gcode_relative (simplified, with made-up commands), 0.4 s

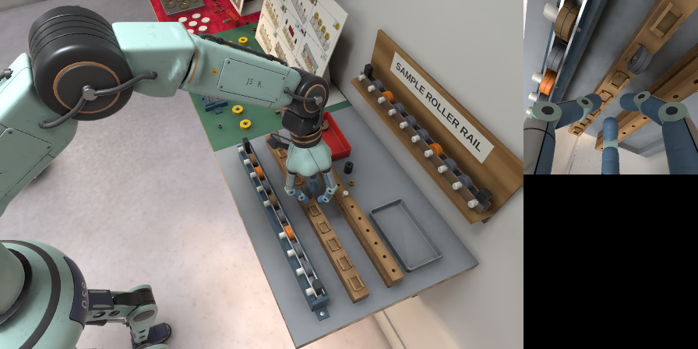R 601 -41 102, 3 -27 -96, 100 1 2, 24, tips 0 -20 147, 18 10 146, -17 9 147. Base. Camera 363 -402 778, 19 55 -81, 92 -39 -5

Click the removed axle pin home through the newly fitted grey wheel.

G91 G1 X35.7 Y-0.8 Z-6.2 A3.0 B3.9 C13.8 S24.2
